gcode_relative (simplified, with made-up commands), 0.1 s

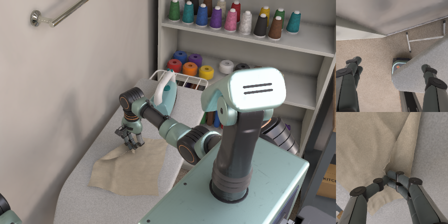R 635 -348 915, 4 0 -100, 100 2 4, 0, tips 0 -14 144, 12 -2 145, -12 -3 145. L 545 238 961, 0 0 -100, 0 -100 0, 126, tips 0 75 145, 12 -74 147, -12 -74 147. Camera -115 407 1962, 47 -61 -64, -78 -62 3

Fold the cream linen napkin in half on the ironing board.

T1 G91 G1 X-0.5 Y-0.1 Z0.5
